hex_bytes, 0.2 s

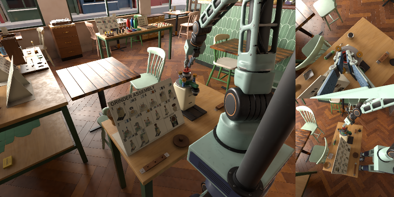R 234 411 957, -4 86 50, 100 0 9, 12. Base. Camera 734, -2 57 82, 100 3 0

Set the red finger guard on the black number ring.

7E97FA815800800800F18800800800
